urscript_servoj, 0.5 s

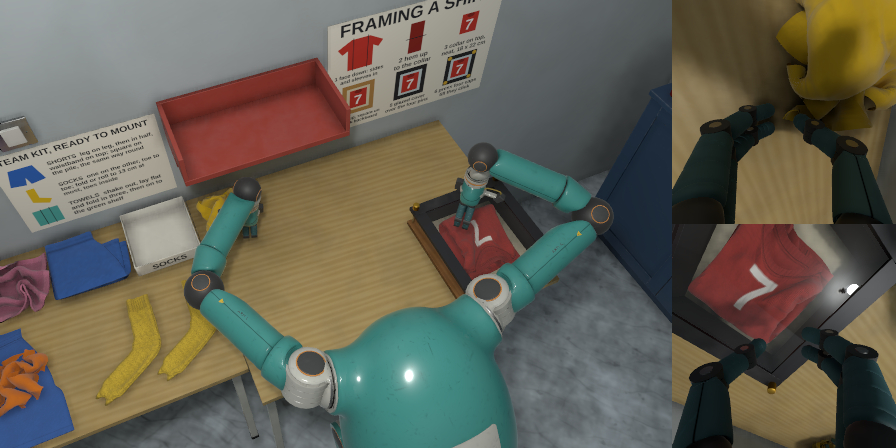R joints 109 110 -50 123 118 -102 -88, 385 -345 160, -1 1 -100, -69 72 1, 39, tips 0 -29 145, 12 27 146, -12 27 147. L joints 115 57 -69 76 -99 84 30, 683 188 29, 24 0 -97, 94 -26 23, 20, tips 0 19 146, 12 -18 146, -12 -18 146. Torso joints 287. Base. Camera -378 395 1491, 53 -25 -81, -41 -91 1
servoj([1.9017, 1.9233, -0.8654, 2.1504, 2.0536, -1.7719, -1.5277]) # right
rq_move(176) # right
set_thumb([0.000, -0.029, 0.145]) # right
set_index([0.012, 0.027, 0.146]) # right
set_middle([-0.012, 0.027, 0.147]) # right
servoj([1.9995, 0.9935, -1.2047, 1.3257, -1.7342, 1.4701, 0.5286]) # left
rq_move(214) # left
set_thumb([0.000, 0.019, 0.146]) # left
set_index([0.012, -0.018, 0.146]) # left
set_middle([-0.012, -0.018, 0.146]) # left
set_torso([0.287])
set_base([0.000, 0.000, 0.0000])

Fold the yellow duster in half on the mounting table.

set_middle([-0.012, 0.028, 0.147]) # right
servoj([2.0415, 0.8366, -1.2146, 0.9789, -1.6291, 1.5976, 0.3368]) # left
rq_move(215) # left
set_thumb([0.000, 0.020, 0.146]) # left
